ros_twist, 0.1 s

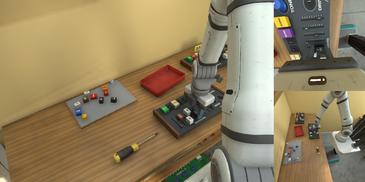R 375 -225 896, 0 0 -100, -100 1 0, 33. Base. Camera 3 267 1541, 65 -38 -66, -55 -83 -6

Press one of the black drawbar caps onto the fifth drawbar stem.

twist: {linear: {x: 0.000, y: 0.000, z: 0.000}, angular: {x: 0.00, y: 0.00, z: 0.00}}
gripper: {position: 0.040}
cmd_vel: {linear: {x: 0.000, y: 0.000}, angular: {z: 0.00}}
